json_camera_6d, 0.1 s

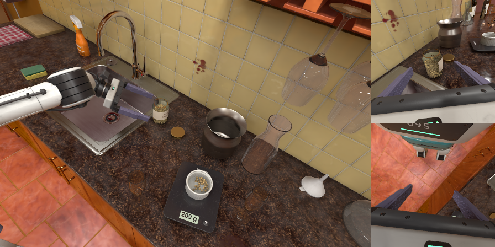R -306 210 269, -12 68 73, 9 -72 69, 128. L -157 -72 867, 88 32 35, 0 74 -68, 128. Camera 677, 12 -68 -73
{"right": {"position": [-0.306, 0.210, 0.269], "rotation": [-0.989, -0.146, -0.025, 0.090, -0.723, 0.685], "gripper": 0.128}, "left": {"position": [-0.157, -0.072, 0.867], "rotation": [0.480, -0.594, -0.645, 0.002, 0.737, -0.676], "gripper": 0.128}}

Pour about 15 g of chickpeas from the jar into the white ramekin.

{"right": {"position": [-0.306, 0.209, 0.269], "rotation": [-0.989, -0.146, -0.025, 0.089, -0.723, 0.685], "gripper": 0.128}, "left": {"position": [-0.174, -0.083, 0.856], "rotation": [0.481, -0.593, -0.645, -0.003, 0.735, -0.678], "gripper": 0.128}}
